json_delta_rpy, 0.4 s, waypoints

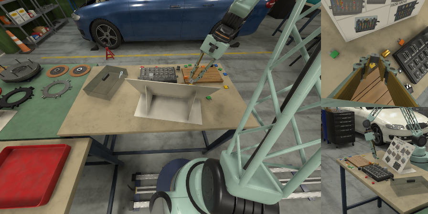R 638 -54 101, -9 33 -94, 69 70 18, 27. Camera 53 207 583, 58 -3 -82, -4 -100 0

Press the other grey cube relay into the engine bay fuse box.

{"arm": {"position": {"x": 48.2, "y": 122.8, "z": 13.4}, "rotation": {"roll": 12.0, "pitch": 13.9, "yaw": -21.5}, "grip": 0.13}}
